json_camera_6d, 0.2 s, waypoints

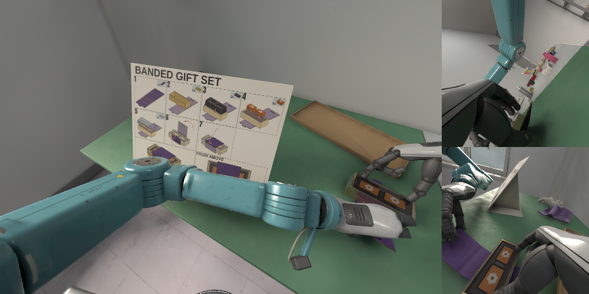R 409 92 411, -30 86 42, -76 -48 43, 55, tips 16 -1 124, 15 94 125, 7 44 74. L 310 167 341, 64 43 64, -77 26 59, 42, tips 15 -18 125, 21 -75 126, 4 -75 126. Base. Camera 415, 0 -67 -74
{"right": {"position": [0.409, 0.092, 0.411], "rotation": [-0.571, 0.188, -0.799, -0.764, -0.477, 0.434], "gripper": 0.055, "thumb": [0.016, -0.001, 0.124], "index": [0.015, 0.094, 0.125], "middle": [0.007, 0.044, 0.074]}, "left": {"position": [0.310, 0.167, 0.341], "rotation": [-0.091, 0.865, -0.493, -0.766, 0.256, 0.590], "gripper": 0.042, "thumb": [0.015, -0.018, 0.125], "index": [0.021, -0.075, 0.126], "middle": [0.004, -0.075, 0.126]}, "base": [0.000, 0.000, 0.000]}

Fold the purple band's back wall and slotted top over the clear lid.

{"right": {"position": [0.409, 0.094, 0.412], "rotation": [-0.573, 0.186, -0.798, -0.764, -0.474, 0.437], "gripper": 0.055, "thumb": [0.014, -0.001, 0.124], "index": [0.015, 0.095, 0.126], "middle": [0.007, 0.044, 0.074]}, "left": {"position": [0.321, 0.140, 0.326], "rotation": [-0.090, 0.874, -0.478, -0.762, 0.248, 0.598], "gripper": 0.042, "thumb": [0.015, -0.018, 0.125], "index": [0.021, -0.075, 0.126], "middle": [0.004, -0.075, 0.126]}, "base": [0.000, 0.000, 0.000]}
